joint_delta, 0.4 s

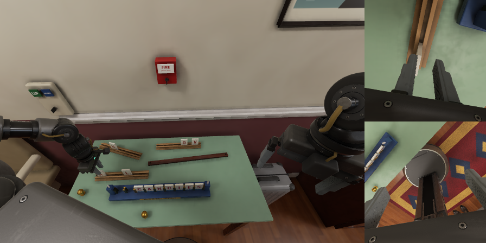R joints 141 23 -112 138 -54 30 -144, 362 -151 469, 0 0 -100, -18 -98 0, 110. L joints 77 82 -119 110 -50 -14 45, 313 536 106, 0 -1 -100, -92 -39 0, 24. Torso joints 908. Head 20 45. Camera 145 28 787, 66 24 -71, 34 -94 0

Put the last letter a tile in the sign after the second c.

R500500500500500500501500 L499508497463510522463500
